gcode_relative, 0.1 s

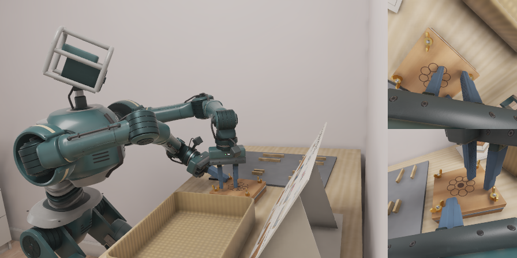R 472 133 48, 89 -10 -45, -12 -99 -1, 0. L 508 65 57, -2 1 -100, -92 -40 2, 34. Base. Camera 871 -953 493, -41 89 -22, 91 40 -9

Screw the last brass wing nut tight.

T2 G91 G1 X-3.7 Y-7.3 Z0.1 A0.0 B-0.1 C0.9 S34.0
